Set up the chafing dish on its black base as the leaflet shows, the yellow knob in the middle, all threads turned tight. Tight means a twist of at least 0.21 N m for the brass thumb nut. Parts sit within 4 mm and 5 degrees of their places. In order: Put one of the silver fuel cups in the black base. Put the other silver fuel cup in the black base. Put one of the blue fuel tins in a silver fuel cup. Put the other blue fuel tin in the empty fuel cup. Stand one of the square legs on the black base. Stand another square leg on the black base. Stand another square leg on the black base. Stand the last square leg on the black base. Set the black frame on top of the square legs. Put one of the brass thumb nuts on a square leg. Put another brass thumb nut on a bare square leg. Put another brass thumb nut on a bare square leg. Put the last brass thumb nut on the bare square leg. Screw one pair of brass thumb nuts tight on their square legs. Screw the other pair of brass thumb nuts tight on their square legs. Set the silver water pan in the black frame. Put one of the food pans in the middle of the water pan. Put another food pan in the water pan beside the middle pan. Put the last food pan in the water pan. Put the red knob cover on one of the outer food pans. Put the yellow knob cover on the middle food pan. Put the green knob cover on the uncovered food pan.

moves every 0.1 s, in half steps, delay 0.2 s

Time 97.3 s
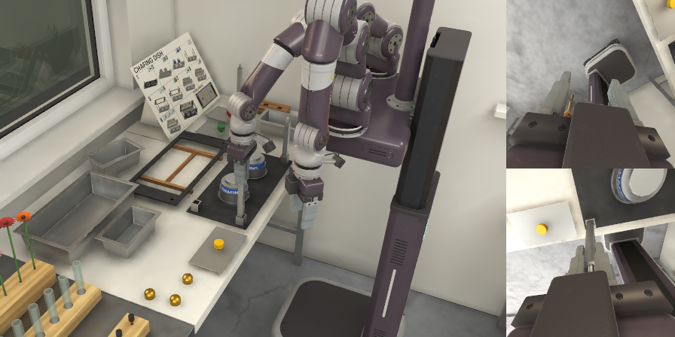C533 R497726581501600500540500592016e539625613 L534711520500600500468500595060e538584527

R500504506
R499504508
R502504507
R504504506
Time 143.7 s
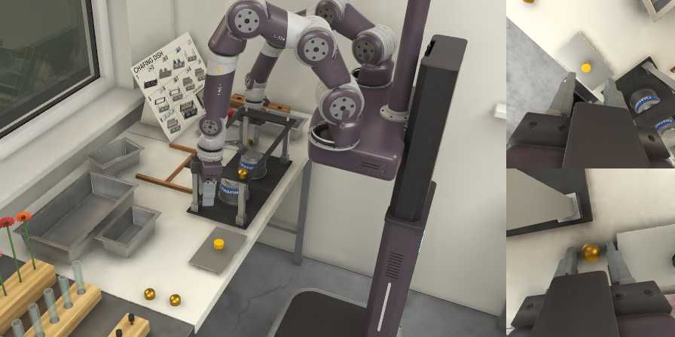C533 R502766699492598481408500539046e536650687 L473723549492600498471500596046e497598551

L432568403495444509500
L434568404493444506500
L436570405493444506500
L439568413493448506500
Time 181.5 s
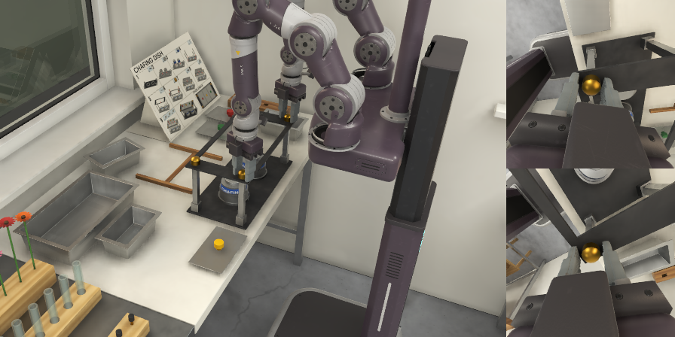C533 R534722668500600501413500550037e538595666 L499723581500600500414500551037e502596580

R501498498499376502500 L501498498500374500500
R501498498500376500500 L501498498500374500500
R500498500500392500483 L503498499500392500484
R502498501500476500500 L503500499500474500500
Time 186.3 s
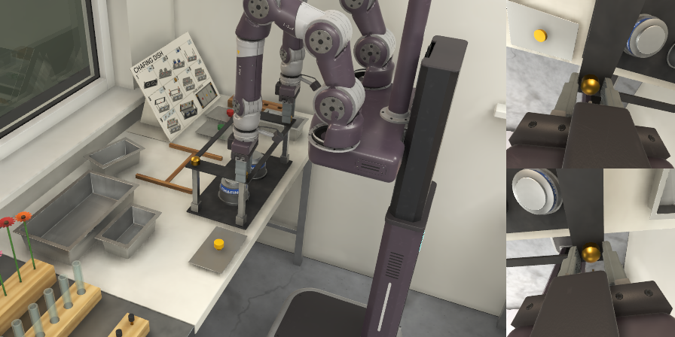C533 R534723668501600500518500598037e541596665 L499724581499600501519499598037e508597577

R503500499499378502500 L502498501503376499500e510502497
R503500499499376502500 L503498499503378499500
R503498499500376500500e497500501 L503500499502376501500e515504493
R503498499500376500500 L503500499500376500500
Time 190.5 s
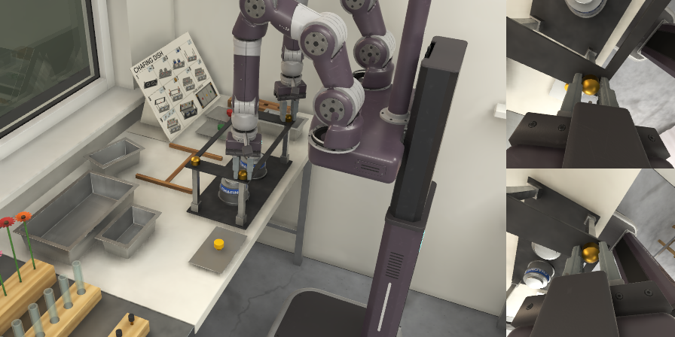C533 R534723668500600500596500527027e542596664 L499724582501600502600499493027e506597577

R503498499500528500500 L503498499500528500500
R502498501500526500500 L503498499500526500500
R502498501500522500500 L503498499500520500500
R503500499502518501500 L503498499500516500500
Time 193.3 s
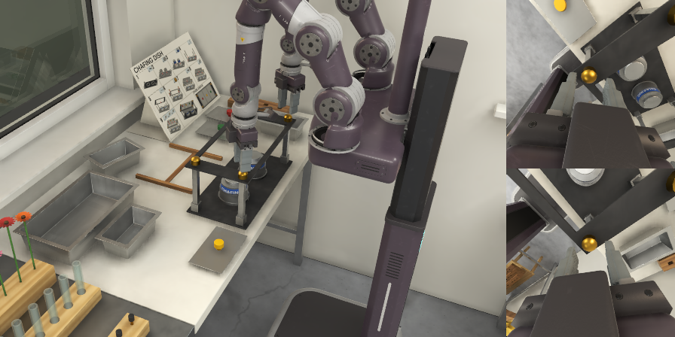C533 R532713669500600500431500573044e545587663 L497714582500600500459500591044e509587577

R422486530500396500500e486512503 L439486524500400500500
R422490530499392502500e480518507 L438486523500400500500
R424496531499392502500e473524509 L440490522502398501500
R424502531499396502500e468530511 L439494524502398501500
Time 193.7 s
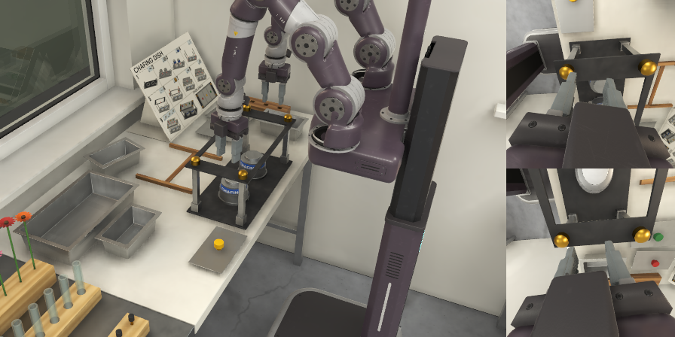C533 R519710674501600500402501521044e543588663 L486711587500600500415500553044e508587577

R432510527499404502500e466536515 L439498524502398501500
R450514519499432502500e471532508 L439504524500400500500
R472516511501460503500e480524507 L445508522499406502500
R490510503501484503500e490512505 L460512515499430502500
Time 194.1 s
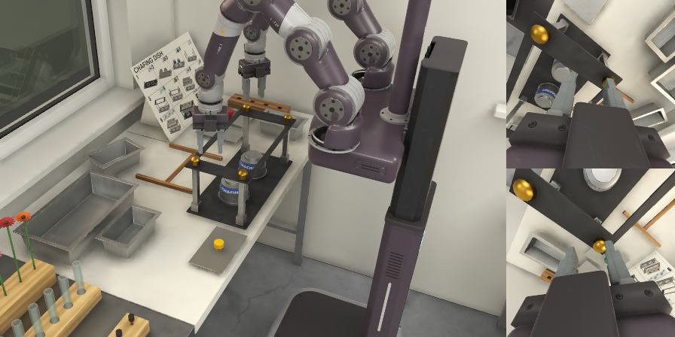C533 R502710682501600499417500444044e536596667 L472710593500600500403501474044e502592579

Re496506500 L480514507501460503500
L493510502501484503500
hold
R503498499500500500500 L503498499500500500500
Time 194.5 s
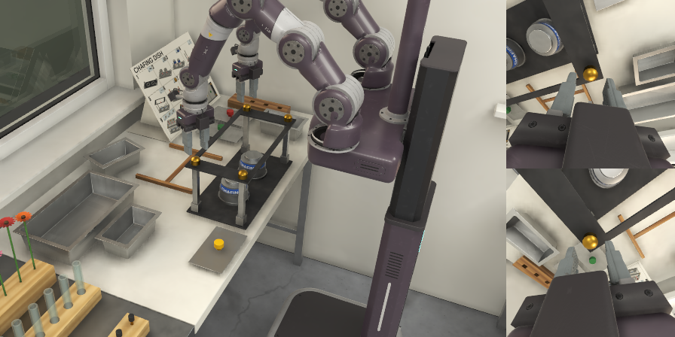C533 R499713683500600500424500435044e535597667 L464712596500600500422500437044e499596580

hold
hold
R502508501 L500508500
R503518499 L499520502
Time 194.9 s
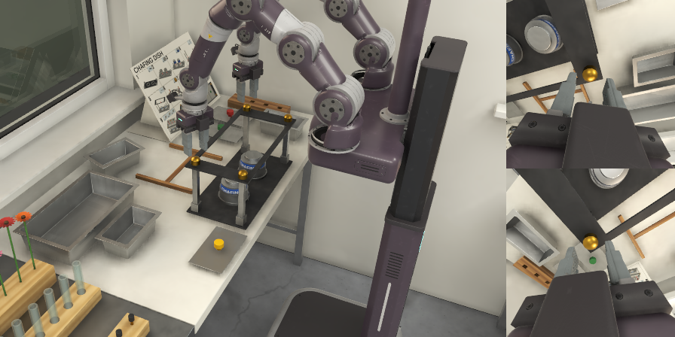C533 R499712683500600500424500435044e535597667 L464713596500600500424500435044e499596580

R503530499 L499532502
R503538499 L501538503
R502534501 L502536501
R503526499499508502476 L503526499502508501477
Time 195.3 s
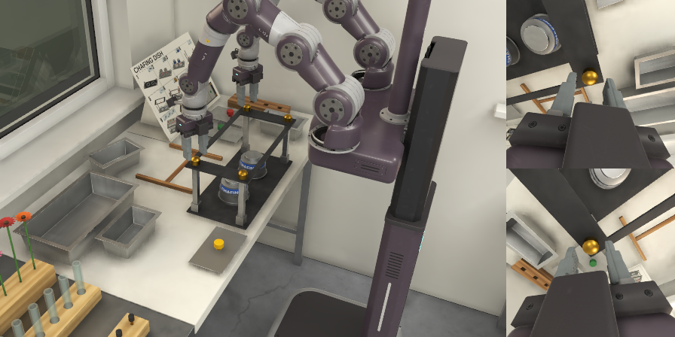C533 R499718683500600500424500435044e532601668 L464719596500600500424500436044e496601582

R503512499501550503500 L503512499501548503500
R503504499502594501500 L503502499499594502500
R503504499500620500500 L503500499499620502500
R503504499500626500500 L500500500500626500500
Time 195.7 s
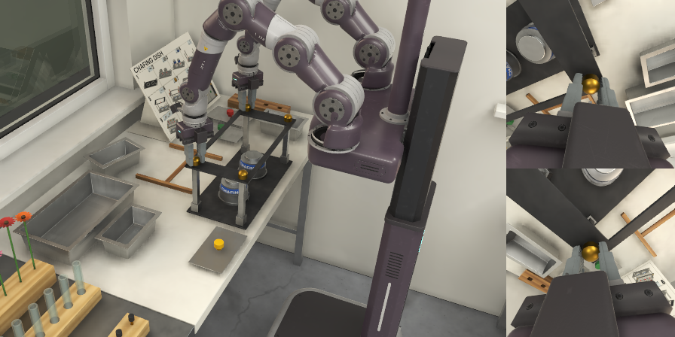C533 R499721683499600500411499453027e531603669 L464723596500600500411500454027e494603582

R503504499501628498500 L500500500498626499493
R503504499501626498500 L500500500497624501504
R503504499500626500500 L501500498499624502500
R503504499500626500500 L501500498500626500500
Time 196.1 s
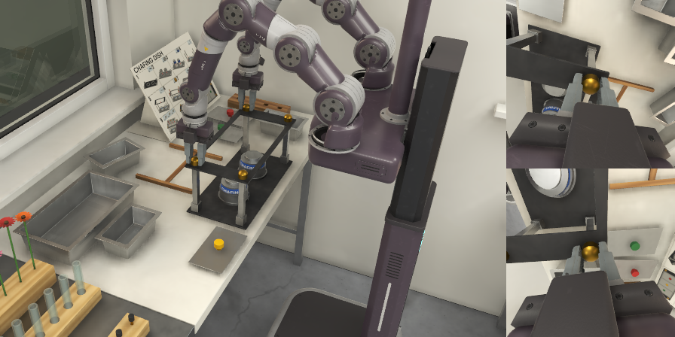C533 R499721683500600500413499549027e531603669 L464723596500600500414500550027e494604583

R503504499500626500500 L500500500500626500500
R501504498500626500500 L500500500499626502500
R501504498500628500500 L500500500499626502500
R501504498500628500500 L500500500499626502500
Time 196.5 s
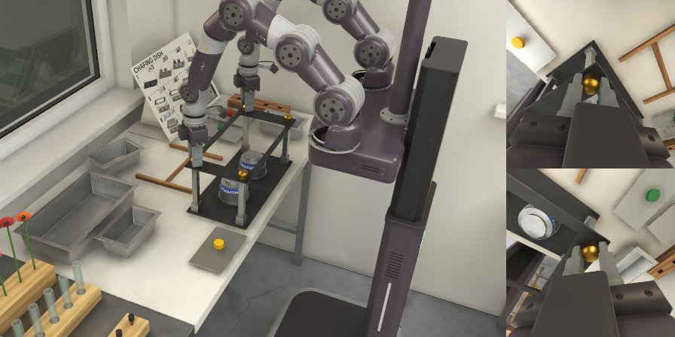C533 R499721683499600500473499596027e531604669 L464723596500600500474500597027e494604582

R502504501500626500500 L500500500497624501500
R502504501500626500500 L500500500497624501500
R502504501500626500500 L500500500497626501500
R503504499500626500500 L501500498499626502500
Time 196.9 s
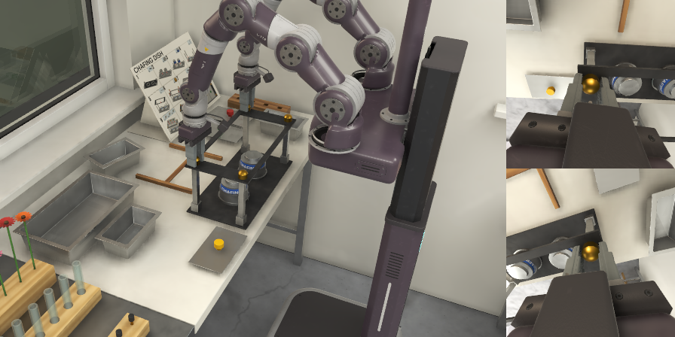C533 R499722683500600500567500574027e531604669 L464723596500600501568500573027e494604582

R503504499500626500500e492500503 L501500498499626502500e502500501
R503504499500626500500 L500500500499624502500
R503504499500626500500 L500500500499624502500
R503504499500626500500 L500500500499626502500
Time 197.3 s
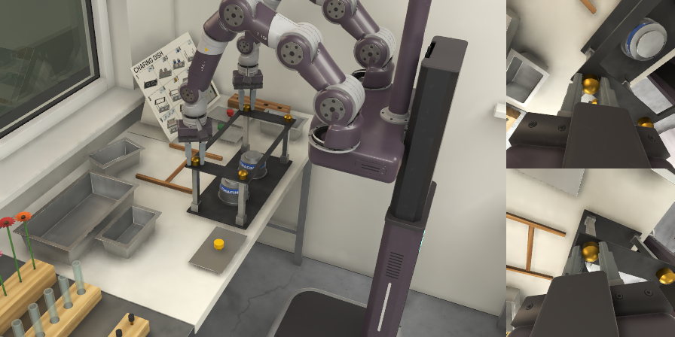C533 R499722683500600500600500494027e530603669 L464723596501600501600499492027e494604582

R503504499500626500500 L500500500499626504500
R503504499500628500500 L502500501499626504500
R503504499500628500500 L502500501499624502500
R503504499500618500500 L500500500500616500500
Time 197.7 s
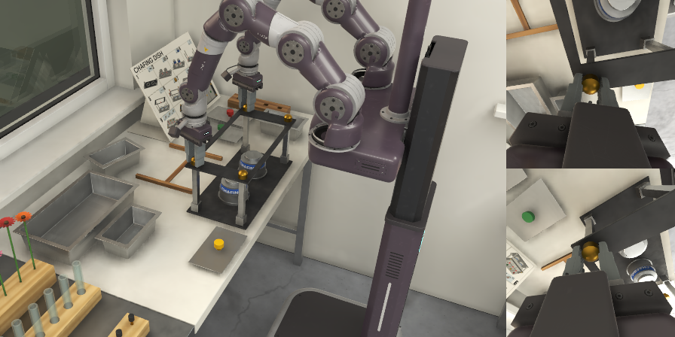C533 R499722683500600500557500418027e531604669 L464723596500600500556500417027e494604582

R504504500500576500500 L500500500500576500500
R504504500500532500500
hold
L503498499
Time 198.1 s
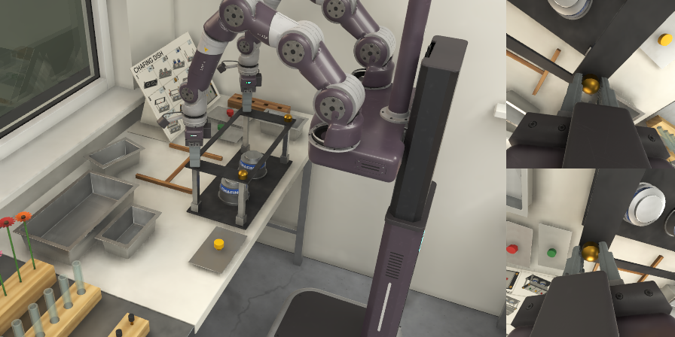C533 R499722683499600500505500400027e531603669 L464723596500600500503500400027e494604582

hold
R502498501
hold
hold
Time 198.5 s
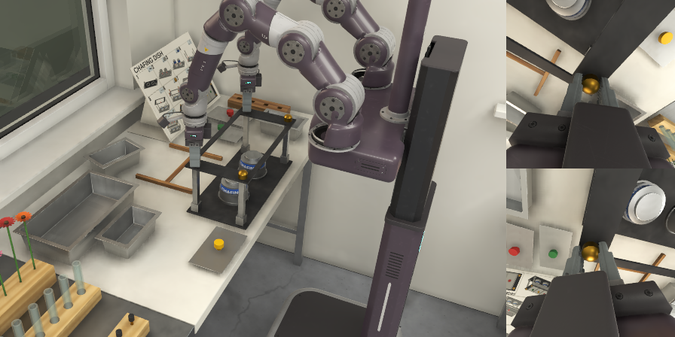C533 R499722683499600500504500400027e531603669 L464723596500600500504500400027e495604582

hold
R503502499500450500510 L502498501502452501510
R503504499500400500500 L502498501502402501500
R503502499500376500500 L503500499500376500500
R503498499500374500500 L503500499500374500500
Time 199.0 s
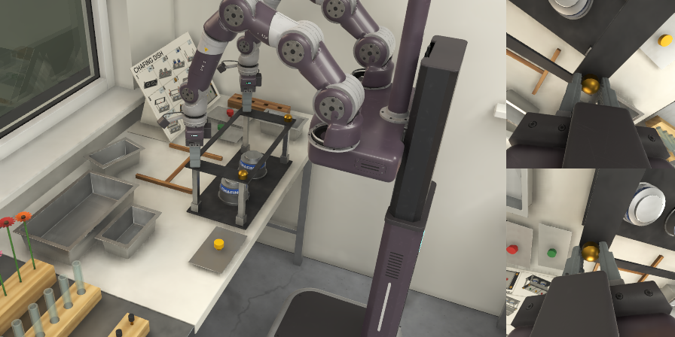C533 R499722683500600499527500404037e531604669 L464723596500600501526501403037e495604582

R503498499498374499500 L503500499500374500500
R503498499498376499500 L501498498502376501500
R503500499498376499500 L501498498503376499500
R503498499498374499500 L503498499503374499500
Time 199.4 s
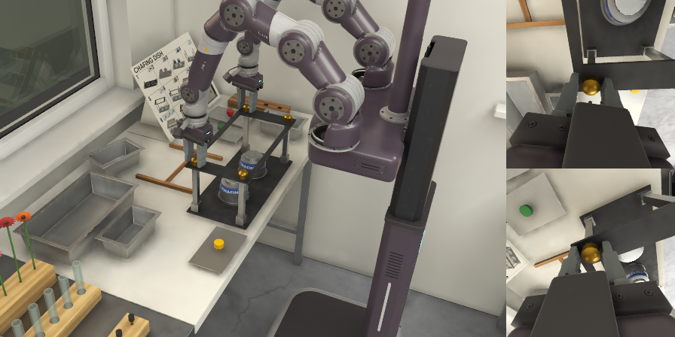C533 R499722683501600500592499461037e531604669 L464723596499600500592501460037e495604582

R503498499498374499500 L502498501501374498500
R503498499497376501500 L502498501500376500500
R503500499497376501500 L503498499500376500500
R502498501500376500500 L503498499502374501500
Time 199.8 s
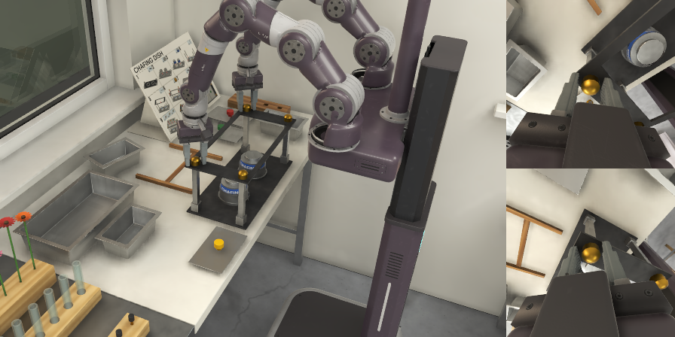C533 R499722683501600500588499547037e531604669 L464723596500600500589500546037e495604582

R502498501500374500500 L503498499503374499500
R503498499498374499500 L503500499503374499500
R503500499498376499500 L501500498500376500500
R501498498500376500500 L501498498500376500500
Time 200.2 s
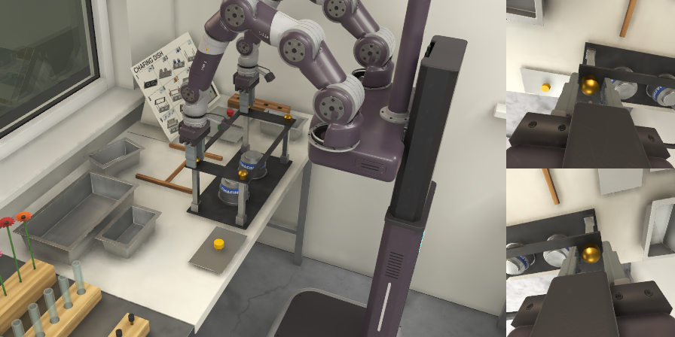C533 R499722683501600500529499596037e531604669 L464723596499600500530500595037e495604582

R500498500500374500500 L502498501502376501500
R503498499498374499500 L502498501502374501500
R503498499498376499500 L503498499502374501500
R502498501497376501500 L503498499502376501500
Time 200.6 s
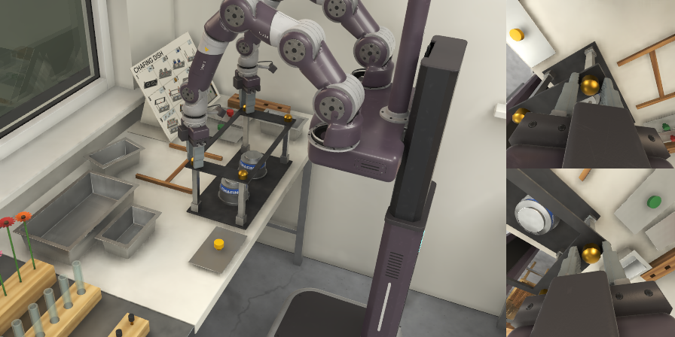C533 R499722683501600501434500575037e531604668 L464723596499600500435500576037e495604582

R500498500499376502500 L503498499503376499500
R501498498500376500500 L503498499503376499500
R503498499500374500500 L501498498500374500500
R503498499498390499484 L501500498500390500484
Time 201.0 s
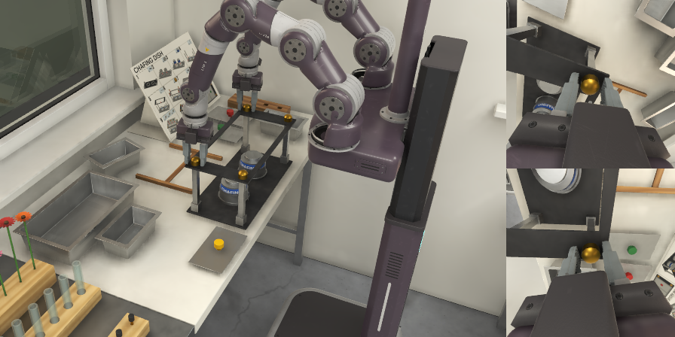C533 R499722683500600501400500496037e531604668 L464723596500600500400500497037e495604582

R503500499500474500500 L502500501500474500500
R503500499500566500500 L503500499500566500500
R502500501502616501500 L503500499500616500500
R502500501502626501500 L503500499500626500493
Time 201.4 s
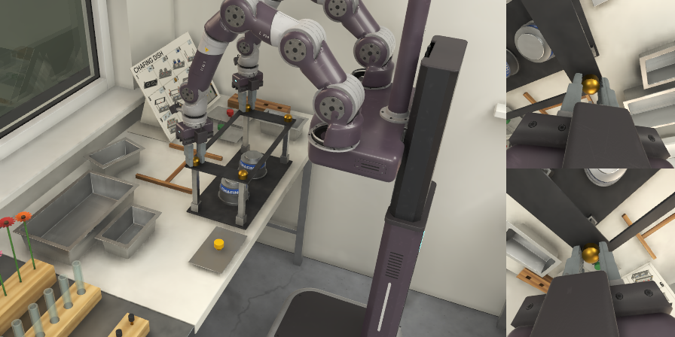C533 R499722683500600501412501453027e531604668 L464723596500600500411500454027e495604582

R503500499502626501493 L502500501499626502500
R503500499502626501504 L502500501497624501500
R503500499502626501500 L501500498497624501500
R503500499502626501500e500502500 L501500498497626501500e492498503
